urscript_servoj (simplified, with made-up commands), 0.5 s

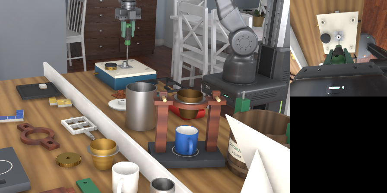R joints 36 34 77 0 68 -126, 444 -356 1013, 0 0 -100, -100 -1 0, 33. Torso joints 453. Base. Camera 1314 1323 1403, -47 -81 -34, -87 49 4
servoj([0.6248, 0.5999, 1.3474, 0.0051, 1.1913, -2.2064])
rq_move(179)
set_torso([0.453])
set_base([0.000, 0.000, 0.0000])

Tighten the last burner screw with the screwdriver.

servoj([0.6240, 0.5986, 1.3587, -0.0022, 1.1790, -1.0174])
rq_move(254)
set_base([0.000, 0.000, -0.0001])
